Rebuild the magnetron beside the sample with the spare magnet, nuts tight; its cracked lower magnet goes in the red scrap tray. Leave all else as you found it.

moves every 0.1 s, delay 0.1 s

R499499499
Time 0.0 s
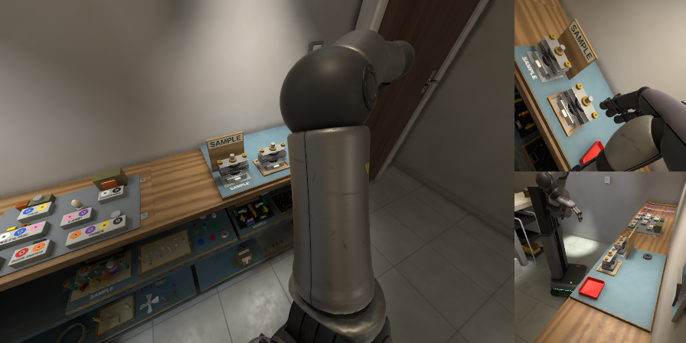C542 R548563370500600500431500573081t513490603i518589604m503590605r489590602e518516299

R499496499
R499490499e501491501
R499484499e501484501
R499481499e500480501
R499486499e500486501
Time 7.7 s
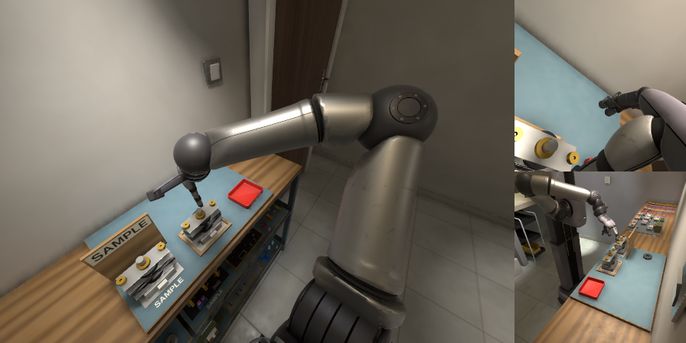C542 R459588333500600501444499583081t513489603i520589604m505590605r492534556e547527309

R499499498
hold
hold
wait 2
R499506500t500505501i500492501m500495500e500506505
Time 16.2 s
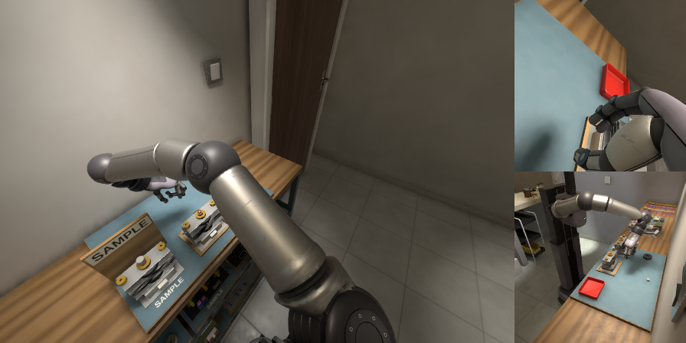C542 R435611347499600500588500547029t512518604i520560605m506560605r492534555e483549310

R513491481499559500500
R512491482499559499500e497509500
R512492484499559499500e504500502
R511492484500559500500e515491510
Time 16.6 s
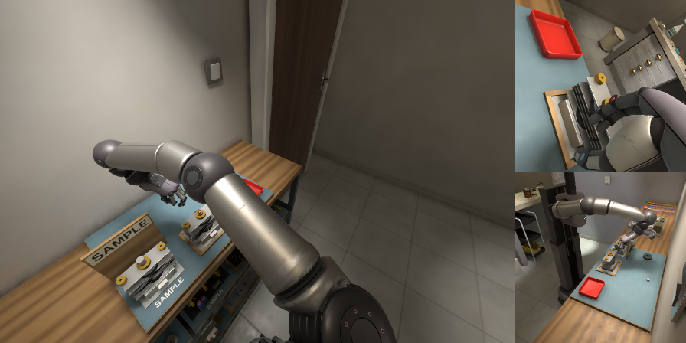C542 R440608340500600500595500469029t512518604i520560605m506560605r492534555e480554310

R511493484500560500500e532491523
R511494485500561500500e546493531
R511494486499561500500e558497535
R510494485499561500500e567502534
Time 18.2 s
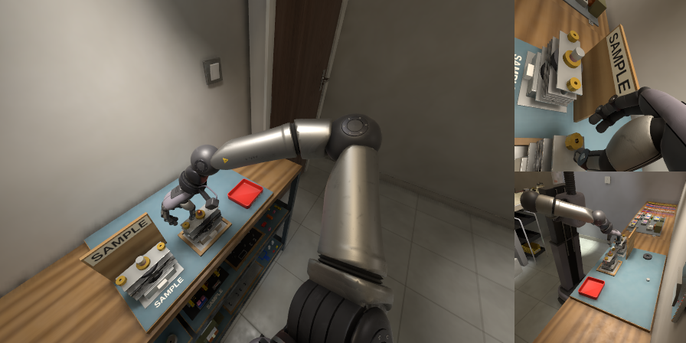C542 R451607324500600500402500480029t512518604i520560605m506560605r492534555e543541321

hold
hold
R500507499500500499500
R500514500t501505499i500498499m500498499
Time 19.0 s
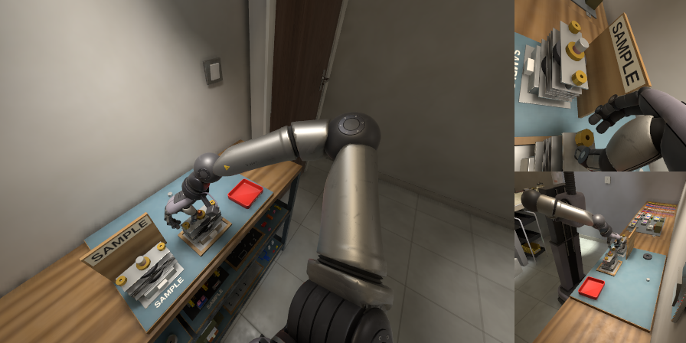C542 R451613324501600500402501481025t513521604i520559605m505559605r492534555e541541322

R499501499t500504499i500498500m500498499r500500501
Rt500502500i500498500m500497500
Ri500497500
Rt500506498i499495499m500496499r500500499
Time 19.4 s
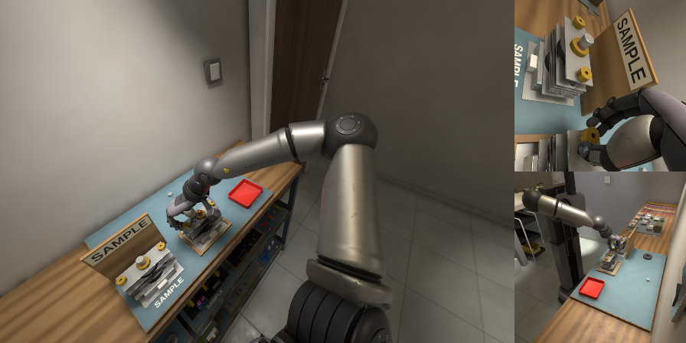C542 R451613325501600500402501481017t513525604i520555605m505554605r492534556e541541322

Rt501513496i499493498m500493497r500500497
Rt501514496i499493498
Rt501510497i499495498m500496498
Rm500496499r500500498
Rr500500498
Rr500500498
hold
Rr500500498
hold
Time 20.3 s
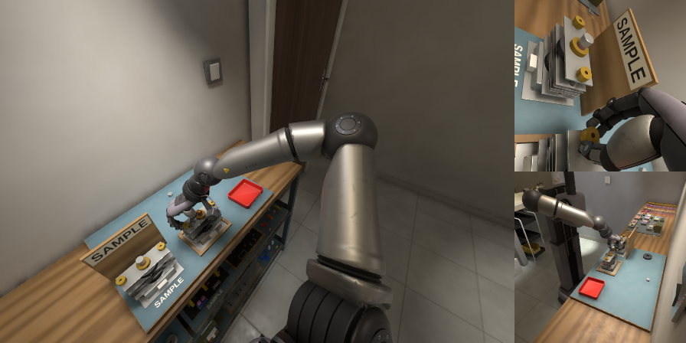C542 R451613325501600501402501481013t513527604i520552605m506552605r492534550e541541322

hold
R500499499500482500500r500501498
R500499499500463500500
R500499500499446500500
R500499500499438500500
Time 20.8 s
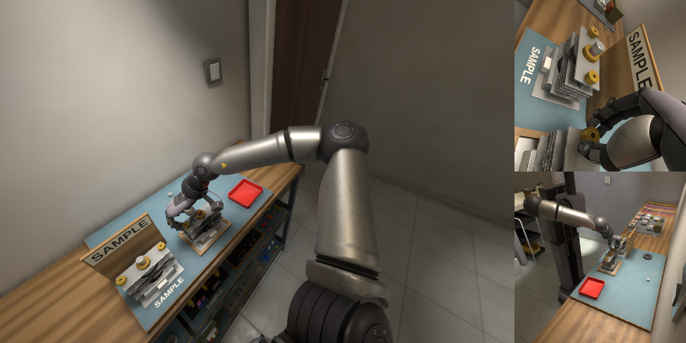C542 R451613325501600501414502450013t514528604i520553605m506552605r492535548e539549326

R500499499499433500500t498509497i499493498r500501499
R500499499499431500500t498511497i499492498m499495498
R500499499499431500500t498508497i499493498m499496498
R500499499499431500500
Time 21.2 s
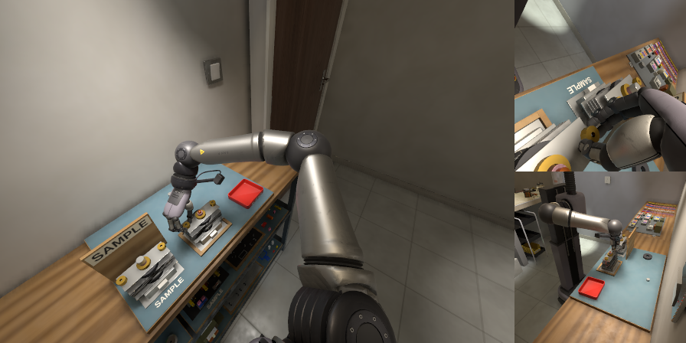C542 R451613325501600501477501403012t514528604i520553605m505552605r492536547e523555329

R500499498499432500500
R500499498500432500500t499508498
R500498499500432500500
R500498499500432499500e464491484
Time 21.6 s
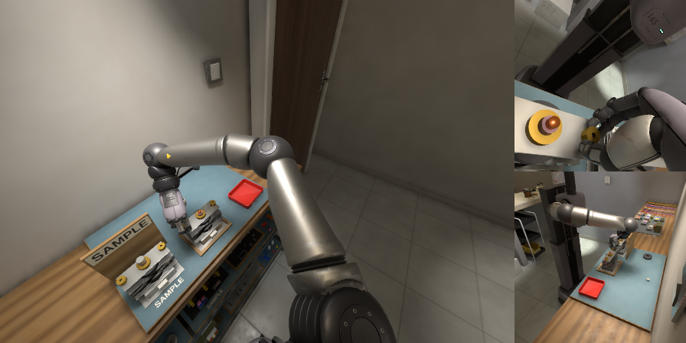C542 R451614325500600500547500411012t513528604i520553605m505552604r492536547e509556327

R499499498500432499500e468478479
R500499498500432499500e474464474
R500498499500432500500t500510496m500495498e484462475
R501498499499432499500t500512496i499493498m500494498
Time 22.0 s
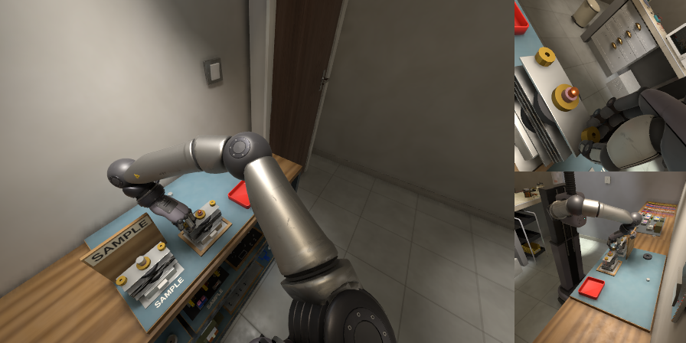C542 R451614324500600501596500474012t513528604i519552605m504552604r492536547e497550320

R501499499499432499500t500510496i500494498m500495498
R501499499499432499500t500512496i499493498m500494498
R501499499499432500500t500514496i499493498
R501499499500432500500
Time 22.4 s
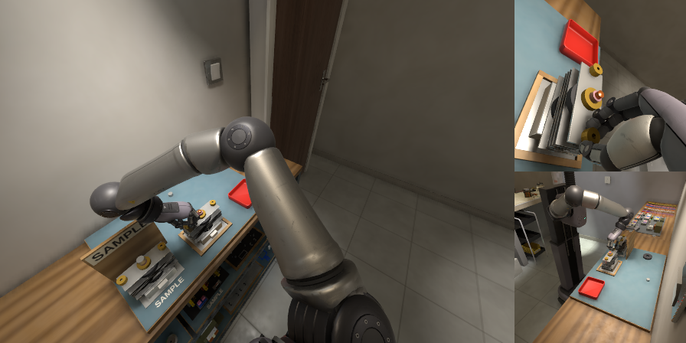C542 R451613324501600500579499561012t512527604i520551605m504551604r492536547e500539316

R501499499500432500500t501514495
R501499499500432500500
R501499500499432500500
R501499500499433500500
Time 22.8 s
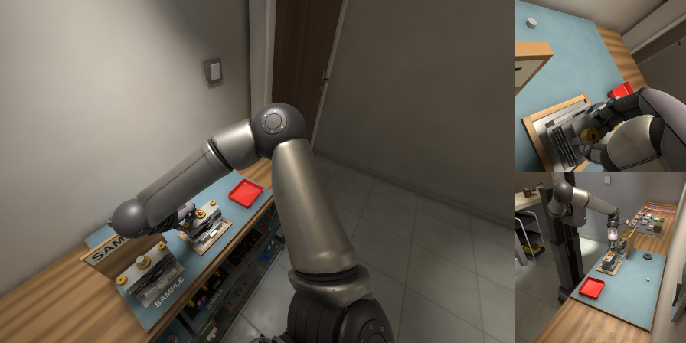C542 R451613324501600500509500600012t512527604i520551605m504551604r492536547e514536319

R501499500499433500500
R501499500500433500500
R501499500500437500500
R500499500500444501500t500511496i499495498m500496498
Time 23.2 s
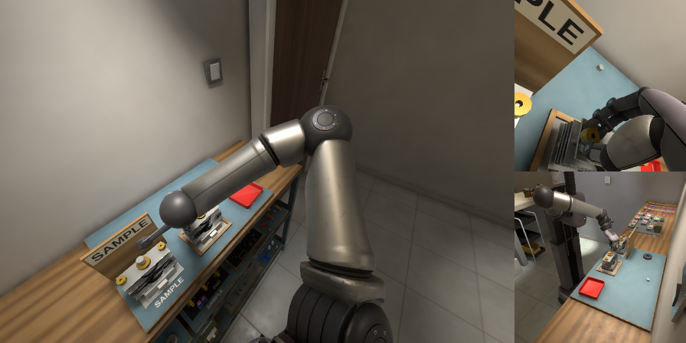C542 R451613324501600500442501581012t513528604i520552605m504551604r492536547e530539322

R500499500500460501500t500503499i500498499m500498499
R499499500499476501500t500499500i500501500m500501500
Rt500497500i500502500m500502500
Rt499496500i500503500m500503500
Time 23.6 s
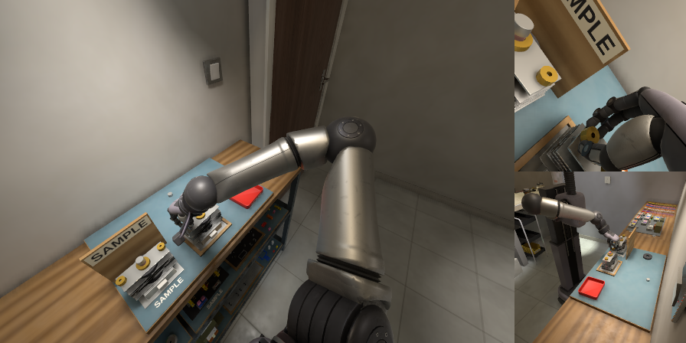C542 R451613324500600500411500546015t513526604i520554605m504552605r492536547e542544323

R500500500500499500500i500503500m500503500
hold
Rt500498500i500502500m500503500r500499504
R499499499500503500500m501503500
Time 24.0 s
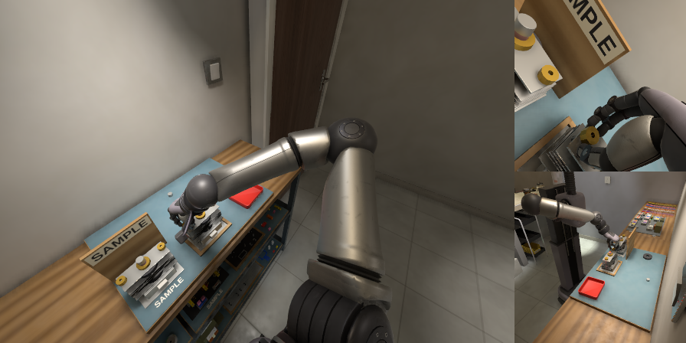C542 R451613324500600500411500546021t512523604i520557605m504556605r492536548e543545323

R499499498500519500500t500498500r500499504
R499499498500537499500t500498501r500499504e475488499
R499500498501553499500r500499504
R499500499501562500500
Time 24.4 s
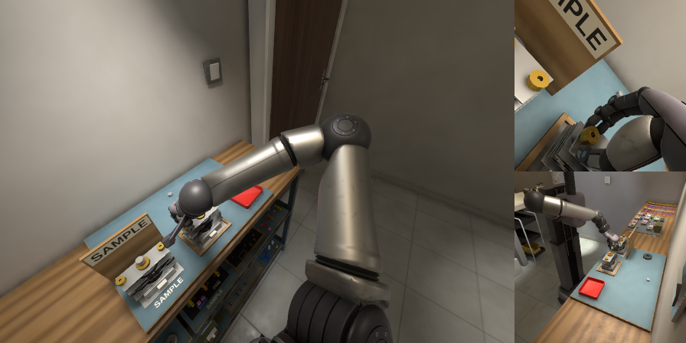C542 R451613324501600499426501567025t512521604i520558605m505558605r492534553e539543323

R498499500502567501500r500500502
R498498500502569501500
R499499499501569500500
R499499498501569500500
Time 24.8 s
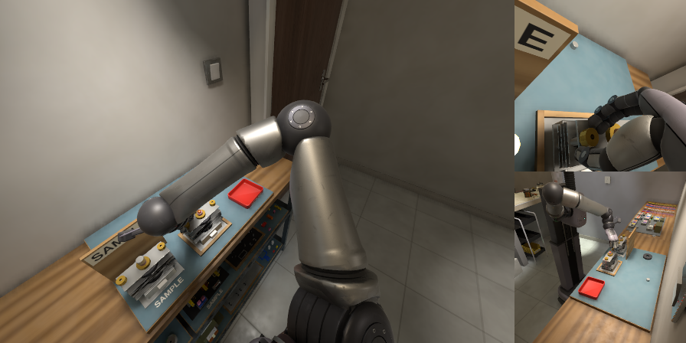C542 R451613325501600500496500600025t512520605i520558605m505558605r492534555e520536320

R499499498501568500500
R499499499501568500500
R500499499501568500500
R500500499501568500500
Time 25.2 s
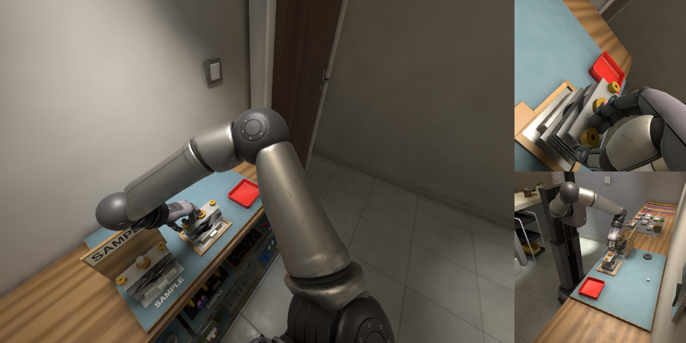C542 R451613325500600500571500570025t512520605i520558605m505558605r492534555e503537316

R500500499501568500500e479513497
R500500499501568500500
R500499500501568500500
R500499500500568500500
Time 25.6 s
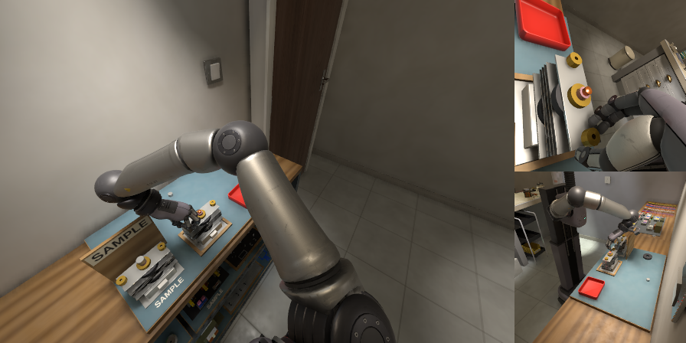C542 R451613325501600501599499485025t512520605i520558605m505558605r492534555e495543316

R500499500500568501500
R501499500500568500500
R501499499500568500500e536511521
R501499498500568500500e549517526
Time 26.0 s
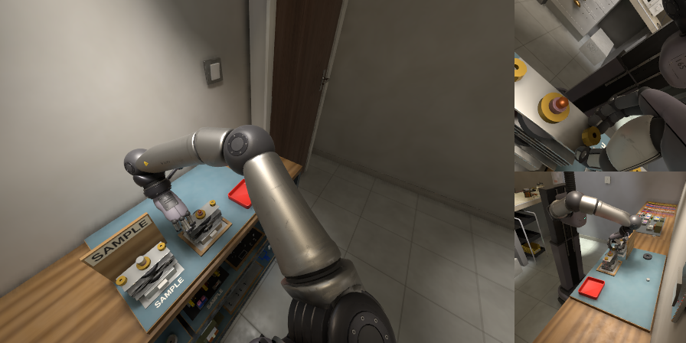C542 R451613325500600500556500417025t512520605i520558605m505558605r492534555e501547321

R501499498500568500500e561525528
R501499499501569500500e564520521
R501498499500569500500
R500498498500569500500
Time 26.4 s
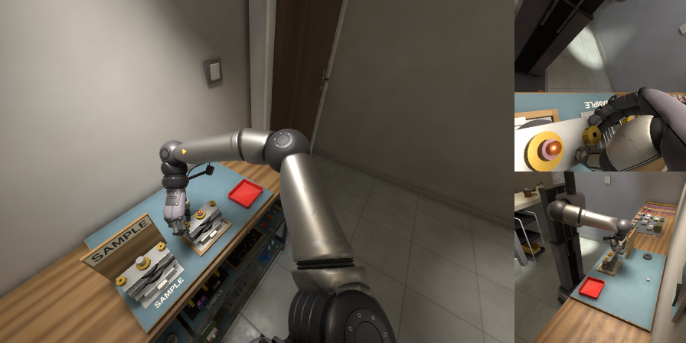C542 R451614325501600501488501401025t512520605i520558605m505558605r492534555e516553327

R500498498500569500500
R500499498500568500500t500505500i500497501m500497501
R500499498500564501500t500506500i500496501m500496501
R499498497500557501500i500495500m500496500
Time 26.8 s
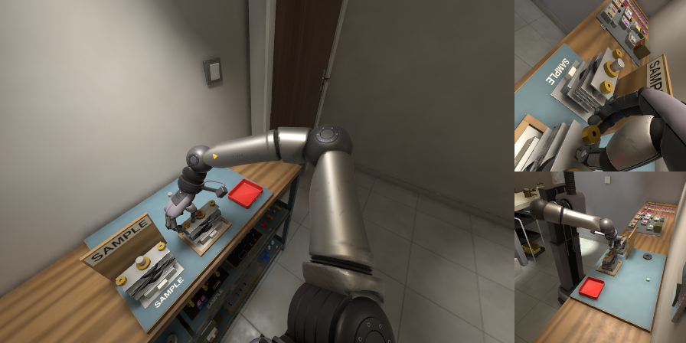C542 R451614325502600501419502442022t512522605i520557606m505557605r492534555e535550327

R499498498500540502500t500501500i500498500m500499500
R499499499500521501500t501504499i499497499m500498499
R499500500500492500500t501509497i499495498m500496498r500500498
R499500500500468499500t501510497i499494498m500494498
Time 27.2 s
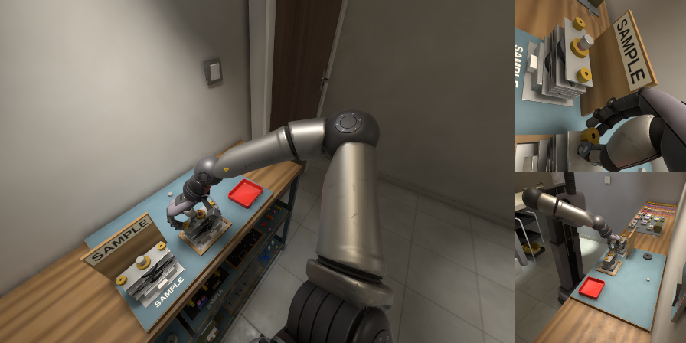C542 R451613325501600501402501479015t513527604i520553605m505554605r492534555e541541322

R499500501499448499500t501508498m500496499r500500497
R499499500499438500500t500508498m500496499
R499499499498432500500t499509497i499493498r500500498
R499499499498431501500t499510497m500495498r500500498
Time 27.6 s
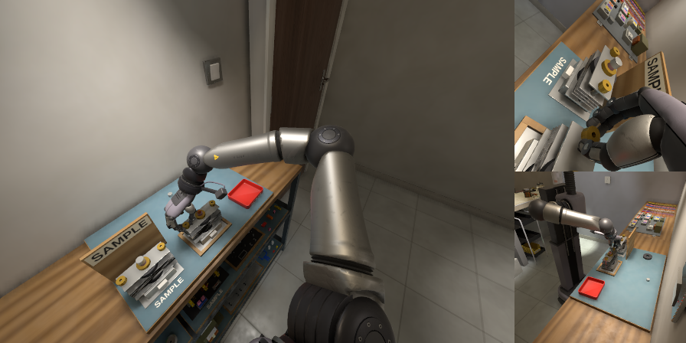C542 R451613325502600501429502429013t514528604i520553605m505553605r492534552e536550327

R499499499499431500500t499511496i499492498m500494498r500500498
R499499499499431500500r500500498
R499499499499431500500r500500498
R499499498499431500500r500501498
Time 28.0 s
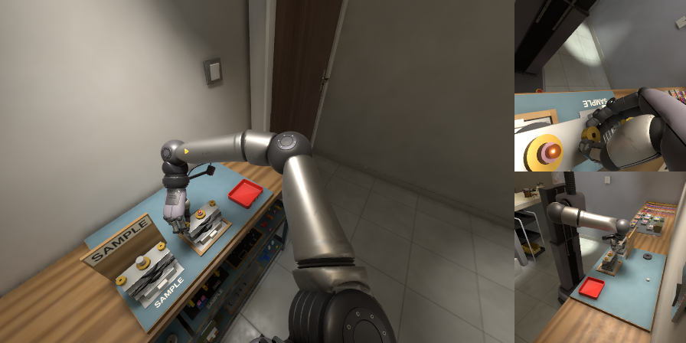C542 R451613325501600501505501400012t513528604i520552605m506553605r492534550e518555328

R500499498500432500500t499510497i499493498m499495498r500501498
R500499498500432500500t500511497m499494498
R499499498500432499500t499507498i499495498m500496498r500501499e469482481
R499499498500431499500r500501499e473468475
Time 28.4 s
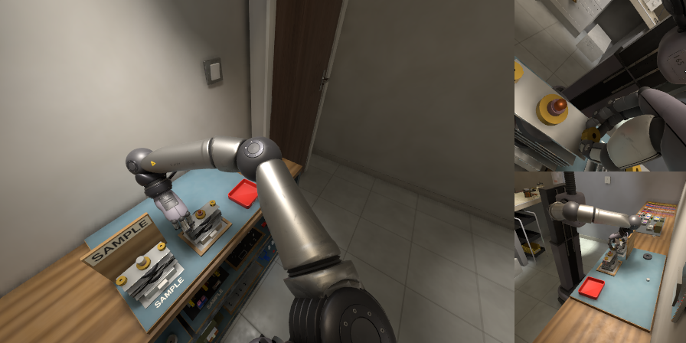C542 R451613325500600500576500436012t513528604i520552605m505552605r492535548e503555325

R500499498500431499500m500497499e481459472
R501499498500432499500t500508498m500496499
R501499499499432499500
R501499499499432499500
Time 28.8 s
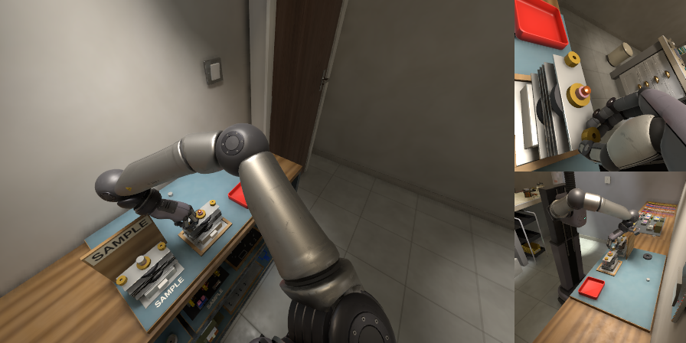C542 R451613325501600501599499513013t513527604i520552605m505552605r492536547e496544317

R501499499499431500500t500511497
R501499499499432500500t500512496i499495499m500495498e530481502
R501500499499432500500t500513496
R501500499500432500500i499494499
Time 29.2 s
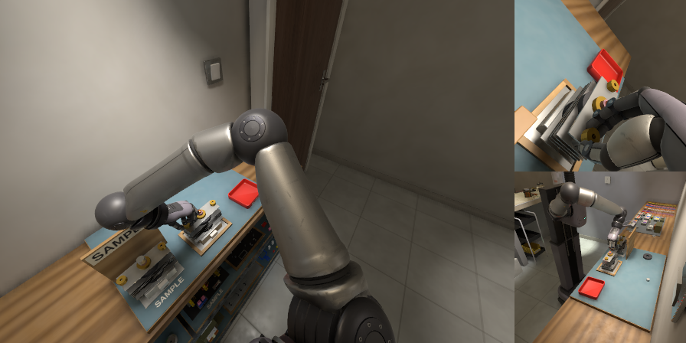C542 R451613325501600500549500587012t513527604i519551605m505552605r492536547e505536317

R501500499500432500500
R501500500500432500500
R501500500499432500500
R501500500499432500500
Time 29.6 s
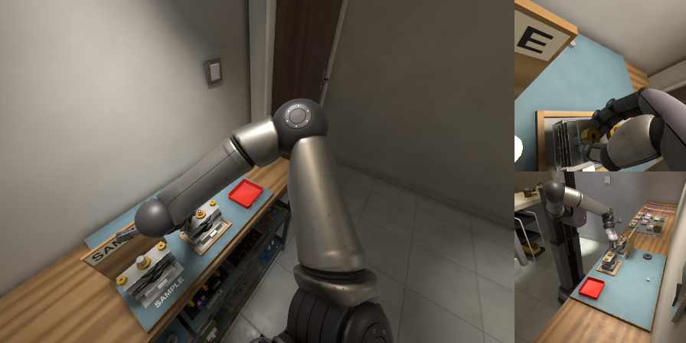C542 R451613324501600500470500595012t513527604i520551605m505552605r492536547e524536320

R501500500499436500500t499511496i500495498m500496498
R501500500500443500500t499508498i500496499m500497499e548524507
R500500500500460501500t500502499i500498499m500499499
R499500501500476501500t500499500i499500500m500500499
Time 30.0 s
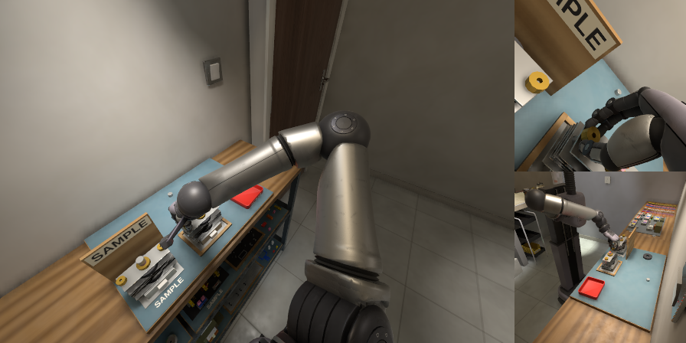C542 R451613324501600501416500554013t513528604i521552606m506553605r492536547e541543323

Rt500497500i499502500m500501500
Rt500497500i499503500m500503500
Rt500496500i500504500m500505500
Rt500496500i500505500m500504500r500499504
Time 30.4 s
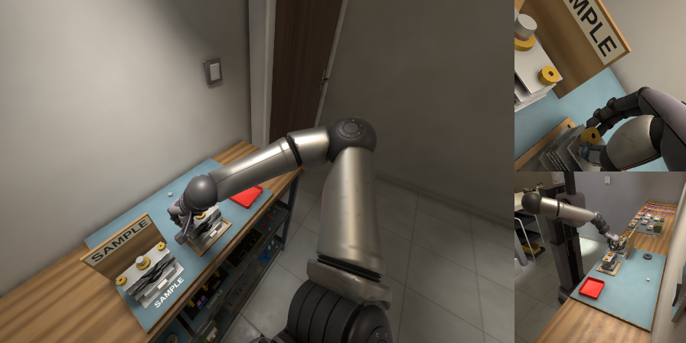C542 R451613324500600501411500546019t513524604i519555606m506555605r492536547e542544323

R500499499i500503500r500498505
R500499499500503500500m500501501r500498506
R500499499500518500500r500499505
R499500499500536499500
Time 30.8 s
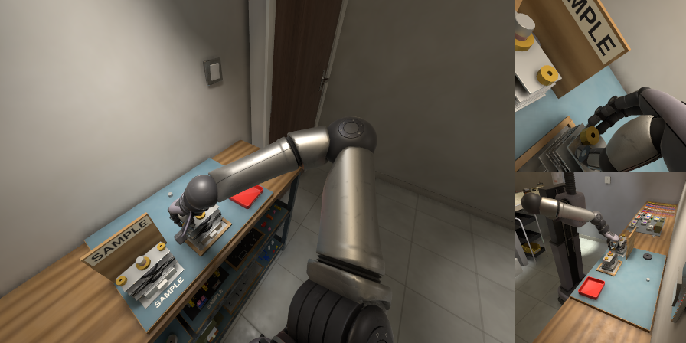C542 R451613324500600500412500548025t513521604i520558606m506558605r492534552e542544323

R499500498500553500500r500500502
R498499498501563500500
R498498499502567500500e439482490
R499499500502569500500
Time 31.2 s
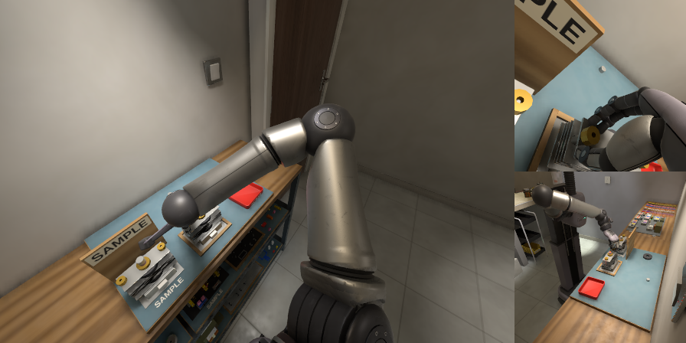C542 R451613324501600500457501590025t513521604i519558606m506558605r492534555e530538322

R499499499501569500500
R499499499501569501500
R499499498501568500500
R499499499501568500500
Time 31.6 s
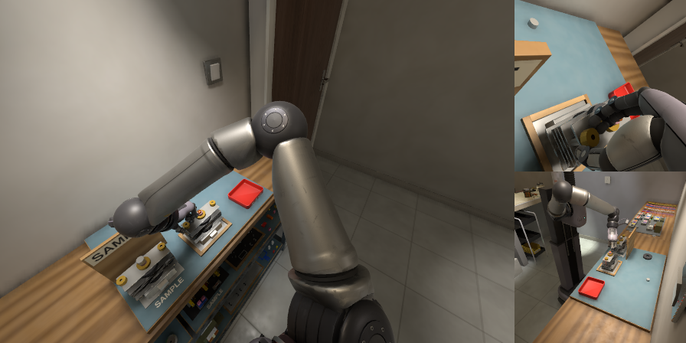C542 R451613325500600500537500593025t513521604i519558606m506558605r492534555e510535318

R499499499501568500500
R499499499501568500500
R500499499501568500500
R500499499501568500500
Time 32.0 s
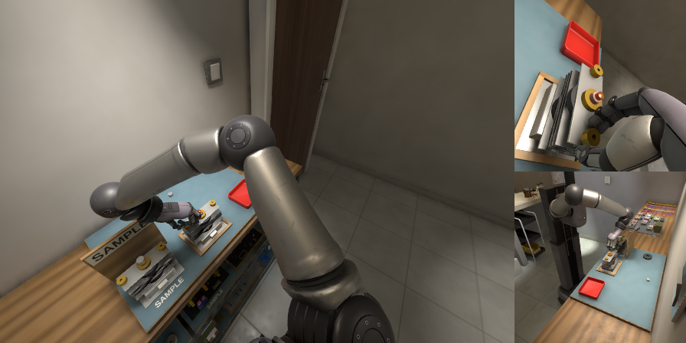C542 R451613325500600500593500536025t513521604i519558606m506558605r492534555e498540315

R500499500500568500500
R501499500500568500500
R501499500500568500500
R501499499501568500500
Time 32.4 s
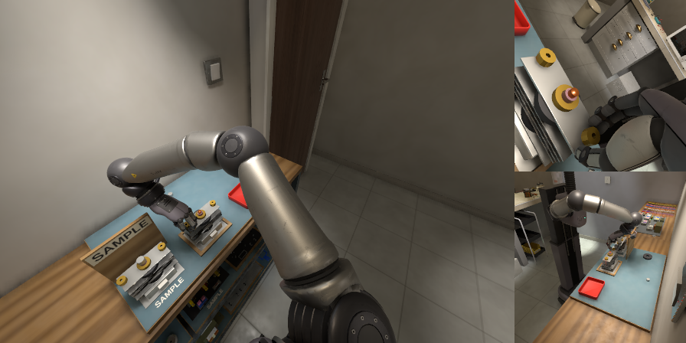C542 R451613325500600500590500456025t513521604i519558606m506558605r492534555e495546317

R500499499501568500500e534509519
R500499499501568500500e548516524
R501499499500568500500e559522525
R502499499500569500500
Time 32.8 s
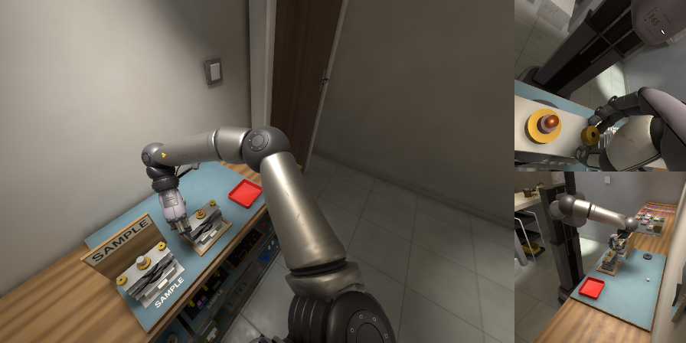C542 R451613325500600501529501404025t513521604i519558606m506558605r492534555e506549324

R501498499500569500500
R501498498500569500500
R500498497500568501500
R500499497500567501500t500504500i500495500m500495500e549485490
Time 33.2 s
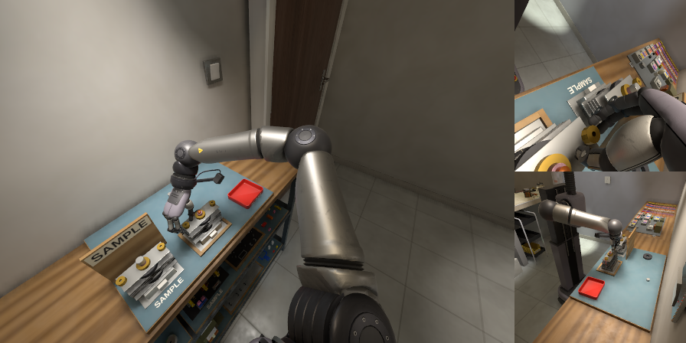C542 R451613325501600501440502420025t513521604i519558606m506558605r492534555e531550327

R499499498500564501500i500494500
R499499498500557501500t500504500m500494500
R499498498500541501500t500504500i500499499
Rt500501500i500498499m500498499
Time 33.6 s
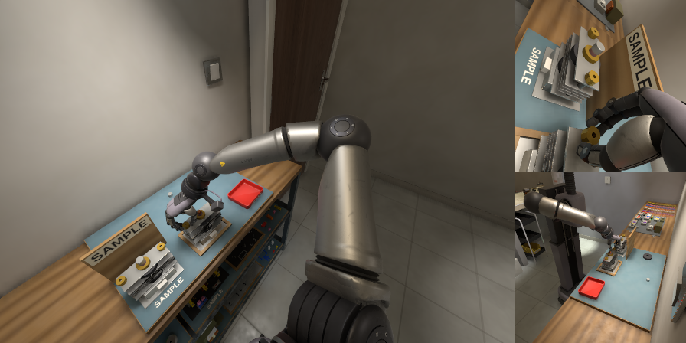C542 R451613324501600501404501471017t513525604i520554606m506554606r492534555e539543323

R499499500499493500500t500505499i500496499m499496498r500500499
R499500500499467500500t501508498i499494499m499495498r500500497
R500500501499448500500t500505498i500496499m500497498
R500499501500437500500t500506498i500496499m500497499
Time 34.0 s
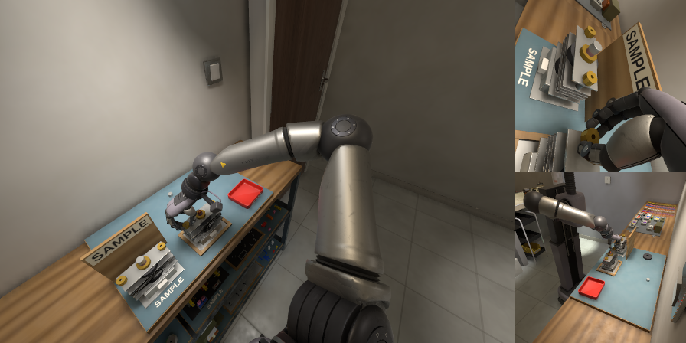C542 R451613325501600500412501453013t514527604i520552605m505552605r492534553e539547325

R499499500499433500500t499506498i499495499m500496499r500500498
R499499499499431500500t499506498i499493498m500495498r500500498
R499499499499431500500t499508498i498492498m500494498r500500498
R499499499499431500500t499509497i499491497r500500498
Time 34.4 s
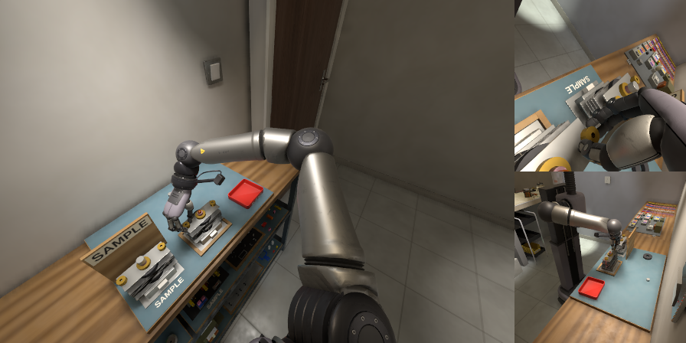C542 R451613325501600501464501407012t514528604i520553606m505552605r492534551e528552328

R499499499499431500500t499510497m500493498r500500498
R499499499499431500500r500501498
R500499499499431500500t500508498i498493498m500495498
R500499499500432500500t500510497i498492497m500494497r500501499
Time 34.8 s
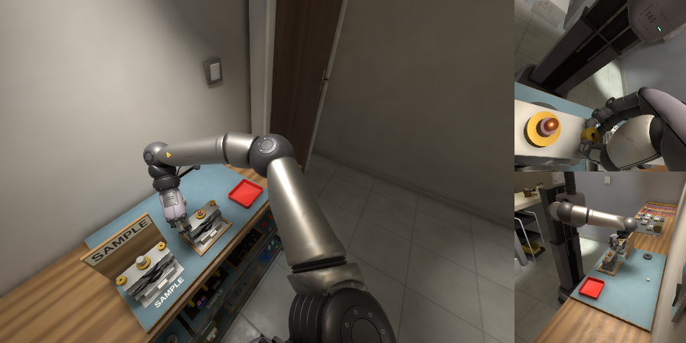C542 R451613325500600500545500410012t513528604i521552605m505552606r492534548e509555327

R499499498500432500500r500501499e470485483
R499499498500432500500t500511496e475470477
R499499499500431499500r500501499e480459471
R500499499500431499500
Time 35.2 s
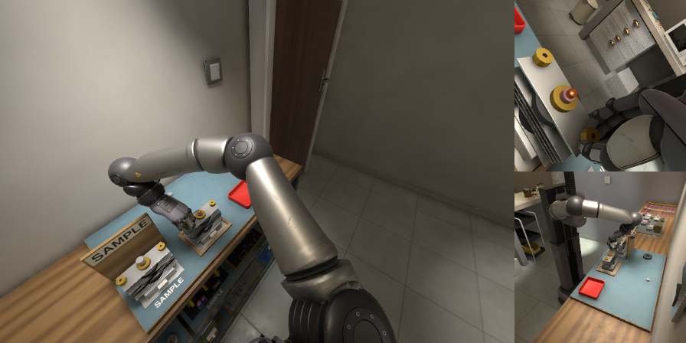C542 R451613324500600500596500472012t513528604i520551605m505552605r492535547e498551321

R500499499500432499500e504470485
R501499499500432500500
R501499499500432500500
R501499499499431500500
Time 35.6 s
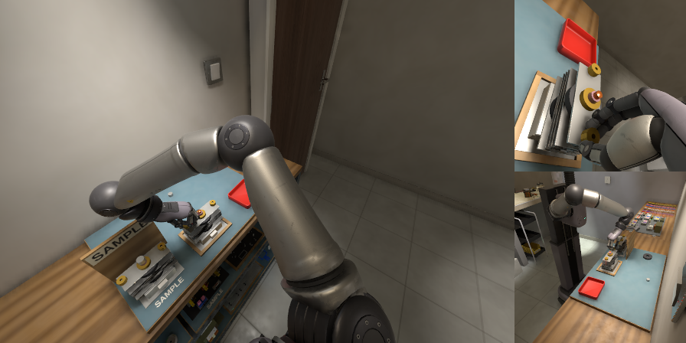C542 R451613324501600500586499551012t512527604i520551605m505552605r492536547e497540315

R500499499499431500500
R500499499499432500500
R501499499500432500500
R501499499500432500500
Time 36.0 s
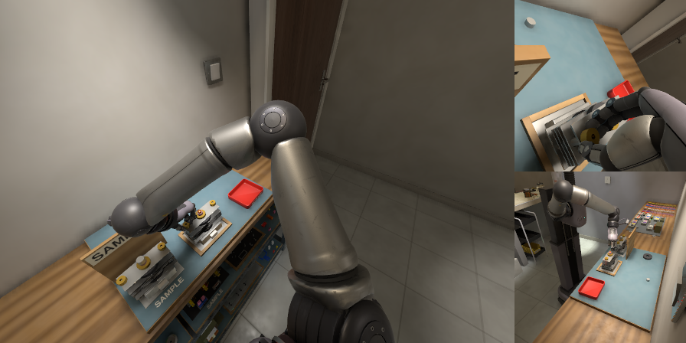C542 R451613324500600500520500598012t512527604i520551605m505551605r492536547e509535317

R501500499500432500500t501512497m500496499
R500500499500432500500
R500500499500436500500
R500499500500443500500t501509498i499494499m500497499
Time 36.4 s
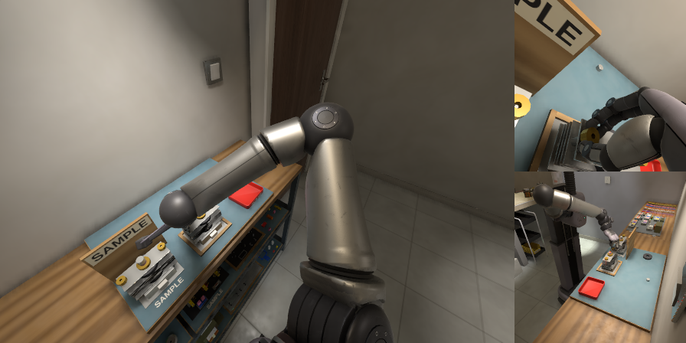C542 R451613324501600500442501582012t513527604i520551605m505552605r492536547e529537321

R500499500500460500500t500503499i500498499m500499499
R500500500500476501500t500499500i500500499m500500499
Rt499497500i500502500m500502500
R499500499500496500500t499496500i500503500m500503500
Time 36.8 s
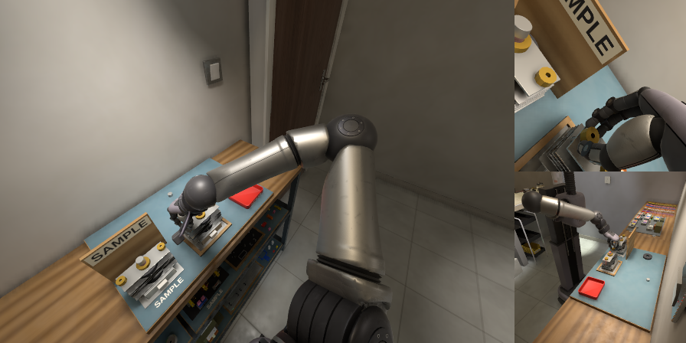C542 R451613324500600500412500547014t513526604i521552605m505552605r492536547e541543322

Rt500496500i500503500m500504500
Rt500498500
Rt500498500i500503500m500503500r500499504
R500499500500503500500r500498505
